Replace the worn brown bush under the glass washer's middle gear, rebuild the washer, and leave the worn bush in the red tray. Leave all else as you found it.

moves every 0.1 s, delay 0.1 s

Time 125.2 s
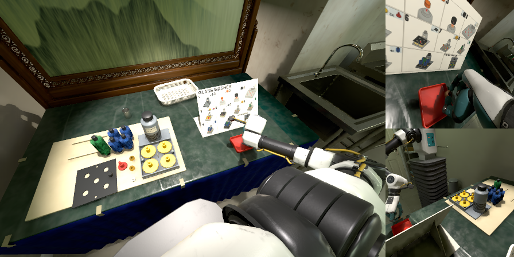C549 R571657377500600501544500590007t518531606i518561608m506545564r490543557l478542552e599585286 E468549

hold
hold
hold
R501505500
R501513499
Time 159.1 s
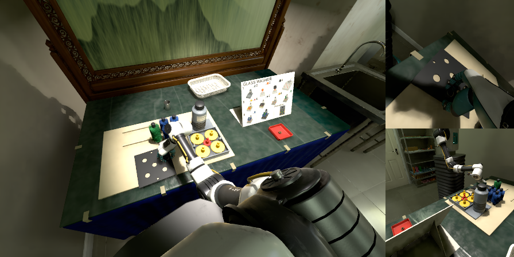C549 R463674348500600500407500463021t516530623i523566625m506565624r490540565l479539559e515624288 E468549

Rt501516496i499491498m500492498r500500497l500500498
Rt502523491i498487496m499489495
Rt501513495i499492497m500494497r500500497l501501498
Rt501514495i499489497m500492497r500500497l501501498
Rl501501498
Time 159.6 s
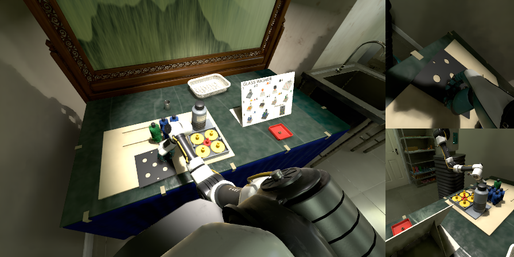C549 R463675348500600500407500463014t516534622i523564624m506563623r490540561l479540556e515624288 E468549

Rr500501497l500500498
Rt502515495m499491497l500500498
hold
Rr500501498l500501498
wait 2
R500495499t502516495m500493497r499501499l500501499
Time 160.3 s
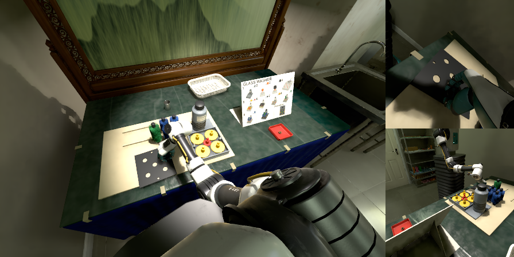C549 R463674348500600500407500463014t516533622i524562625m505562624r490542557l478541552e515624288 E468549

R500490499
R500482499
R499477499
R499475499
R499478498t502519493i498487496m500490496r500501500
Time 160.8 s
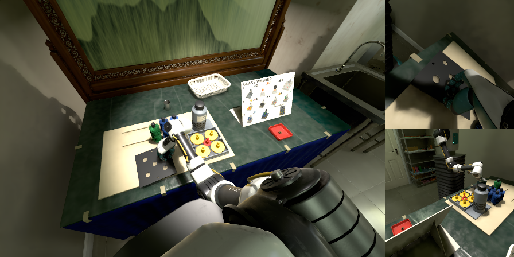C549 R463669348500600500407500463014t516534623i524563625m506562624r490542556l478542551e515624288 E468549

R500485498t502521492i498485495m500488495
Rt502523491i497484494m500487494
Rt502524490i497482493m500485493
hold
hold
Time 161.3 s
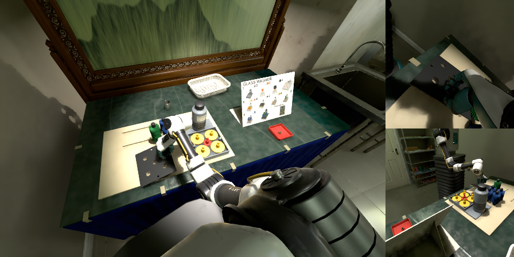C549 R463664348500600500407501463013t516535622i524563625m506562625r490543556l478542551e515623288 E468549

R499504499
R499510499
R500517499
R500519499
R500516499
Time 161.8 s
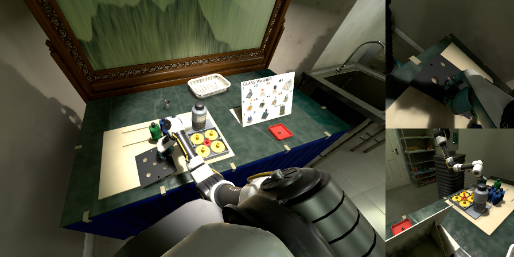C549 R463668348500600500407500463012t516534623i525562625m507562625r490543556l478542551e515623288 E468549

R499512499t503526489i496485494m499487494
R499508498
R499506498
R500503498
hold
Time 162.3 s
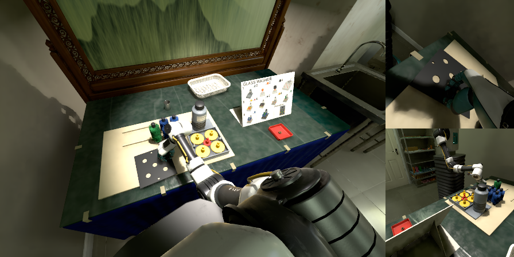C549 R463675348500600500407500463013t516534623i523562625m507561624r490543556l478542551e515624288 E468549

hold
R500499499
Rt504526489i498485496m499487495
R500496499
R500492499
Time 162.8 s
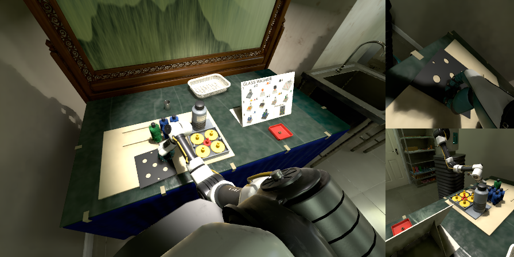C549 R463675348500600500407500463011t516534623i523560625m507560624r490543556l478542551e515624288 E468549

R500486500
R500478500
R499474500
R499475499
R499481498i498483493m499489494
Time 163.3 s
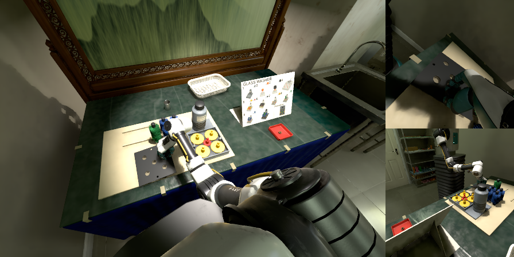C549 R463667348500600501407500463010t516535623i523562626m507558625r490543556l478542551e515624288 E468549

hold
hold
R500497499
hold
hold
